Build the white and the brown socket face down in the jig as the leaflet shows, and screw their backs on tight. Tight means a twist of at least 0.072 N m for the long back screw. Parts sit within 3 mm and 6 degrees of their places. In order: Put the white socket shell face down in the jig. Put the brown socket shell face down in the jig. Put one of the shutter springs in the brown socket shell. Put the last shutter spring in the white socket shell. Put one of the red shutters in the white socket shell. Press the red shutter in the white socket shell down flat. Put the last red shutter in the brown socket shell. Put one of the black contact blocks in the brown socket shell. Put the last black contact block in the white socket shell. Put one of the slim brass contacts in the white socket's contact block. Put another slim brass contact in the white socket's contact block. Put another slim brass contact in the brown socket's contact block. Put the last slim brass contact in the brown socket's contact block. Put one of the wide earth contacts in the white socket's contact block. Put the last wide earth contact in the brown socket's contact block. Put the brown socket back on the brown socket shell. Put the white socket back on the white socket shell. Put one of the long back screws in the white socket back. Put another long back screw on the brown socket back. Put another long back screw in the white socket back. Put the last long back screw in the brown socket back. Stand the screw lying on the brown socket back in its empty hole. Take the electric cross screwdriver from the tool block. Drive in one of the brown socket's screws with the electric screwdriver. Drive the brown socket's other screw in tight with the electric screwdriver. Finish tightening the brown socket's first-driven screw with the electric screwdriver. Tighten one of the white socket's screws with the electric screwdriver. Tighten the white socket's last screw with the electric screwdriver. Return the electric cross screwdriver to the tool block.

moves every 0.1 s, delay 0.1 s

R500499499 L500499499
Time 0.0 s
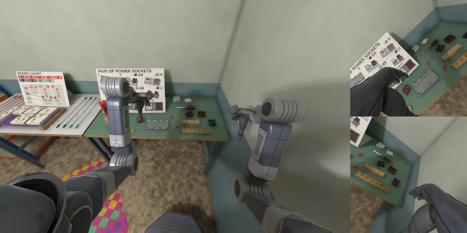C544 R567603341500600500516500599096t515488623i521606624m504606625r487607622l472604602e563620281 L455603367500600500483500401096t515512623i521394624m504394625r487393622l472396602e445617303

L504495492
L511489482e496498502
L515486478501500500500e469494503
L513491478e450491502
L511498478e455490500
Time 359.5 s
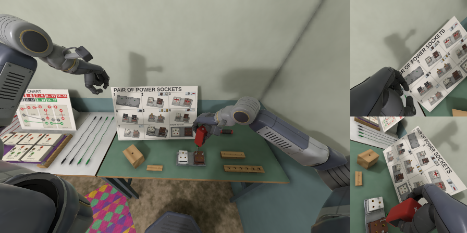C544 R527611338500600499431500573036t516520624i524571625m506571625r490543556l478542551e608579278 L422565356500600500484500401004t517467607i518439608m506457574r490460566l479461560e376561282

hold
hold
hold
hold
hold
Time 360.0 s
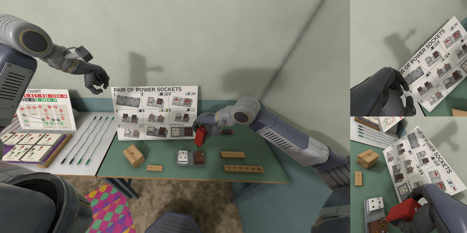C544 R527611338500600499431500573036t516520624i524571625m506571625r490543556l478542551e608580278 L422565356500600500484500401004t517467607i518439608m506457574r490460566l479461560e376561282

Rt502533489
hold
hold
hold
hold
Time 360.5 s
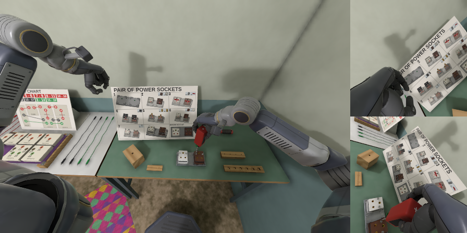C544 R527612338500600500431500573036t516520624i524571625m506571625r490543556l478542551e608580278 L422565356500600500484500401004t517467607i518439608m506457574r490460566l479461560e376561282

hold
hold
hold
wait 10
R499497499
R499493499
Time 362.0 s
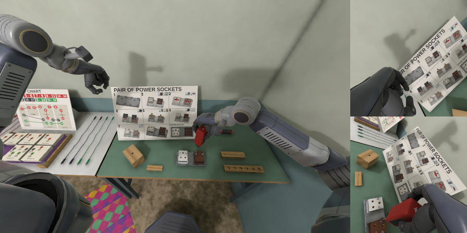C544 R527611338500600500431500573036t516520624i524571625m506571625r490543556l478542551e608580278 L422565356500600500484500401004t517467607i518439608m506457574r490460566l479461560e376561282

R498490499
R498490499e500492503
R498493499
hold
hold
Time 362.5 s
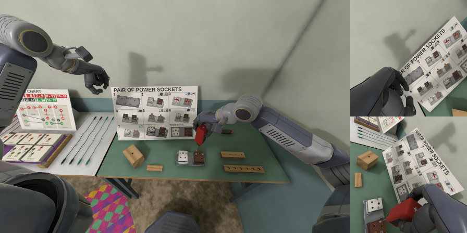C544 R527608338500600500431500573036t516520624i524571625m506571625r490543556l478542551e608577278 L422565356500600500484500401004t517467607i518439608m506457574r490460566l479461560e376561282

hold
R499502499
R499506499
R499507499
R499505499
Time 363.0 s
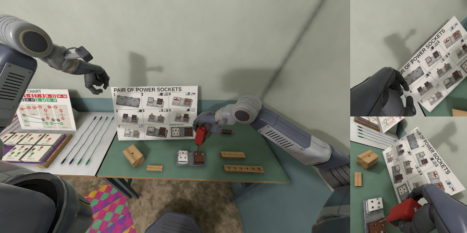C544 R527610338500600500431500573036t516520624i524571625m506571625r490543556l478542551e608578278 L422565356500600500484500401004t517467607i518439608m506457574r490460566l479461560e376561282

R499502499
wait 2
R499500499
R499502499
hold
R499503498
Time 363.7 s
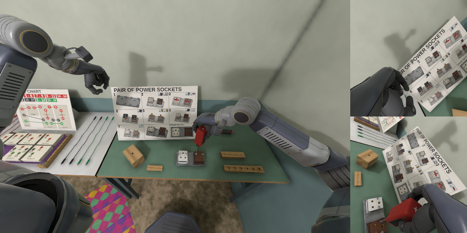C544 R527612338500600500431500573036t516520624i524571625m506571625r490543556l478542551e608579278 L422565356500600500484500401004t517467607i518439608m506457574r490460566l479461560e376561282

R499504499
R499505499
hold
hold
hold
